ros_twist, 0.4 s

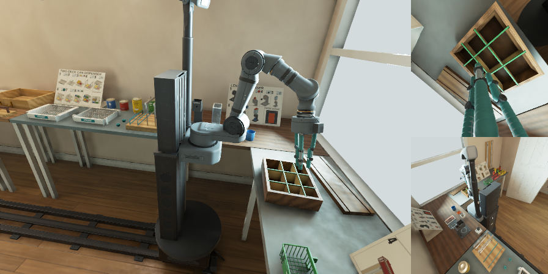R 496 -162 134, 12 -25 -96, -99 4 -14, 32. Base. Camera 148 -873 580, -8 89 -46, 99 12 6

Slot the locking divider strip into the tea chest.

twist: {linear: {x: -0.018, y: 0.014, z: 0.066}, angular: {x: 0.21, y: -0.36, z: 0.13}}
gripper: {position: 0.070}
cmd_vel: {linear: {x: 0.000, y: 0.000}, angular: {z: 0.000}}
